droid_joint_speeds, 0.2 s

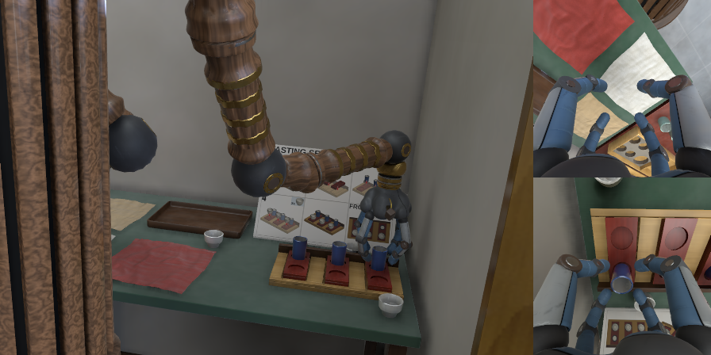R joints -5 27 40 76 -17 -97 -90, 663 -474 77, 0 0 -100, 56 83 0, 68, tips 0 -44 179, 43 0 179, 0 44 179, -44 0 179. L joints -73 41 110 129 -40 -107 -46, 449 301 199, 0 -1 -100, -98 -18 0, 79, tips 0 50 179, 49 0 179, 0 -49 179, -49 0 179. Torso joints 559. Base. Camera -587 -576 617, 91 31 -28, 34 -94 6

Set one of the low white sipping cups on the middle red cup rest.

[-0.01, 0.00, -0.01, 0.10, 0.00, -0.09, 0.00, 0.65, 0.000, 0.000, 0.000, 0.000, 0.000, 0.000, 0.000, 0.000, 0.000, 0.000, 0.000, 0.000, 0.00, 0.00, 0.00, 0.00, 0.00, 0.00, 0.00, 0.59, 0.000, 0.000, 0.000, 0.000, 0.000, 0.000, 0.000, 0.000, 0.000, 0.000, 0.000, 0.000, 0.000, 0.000, 0.000, 0.00]
